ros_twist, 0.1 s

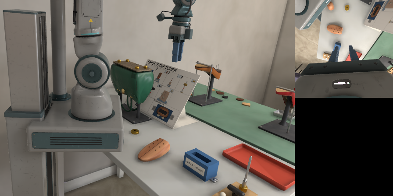R 371 79 388, 1 -1 -100, 56 83 0, 33. Base. Camera 104 -886 555, 16 93 -32, 99 -14 9

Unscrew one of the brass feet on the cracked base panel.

twist: {linear: {x: -0.075, y: 0.268, z: -0.013}, angular: {x: 0.00, y: -0.02, z: -1.02}}
gripper: {position: 0.033}
cmd_vel: {linear: {x: 0.000, y: 0.000}, angular: {z: 0.00}}
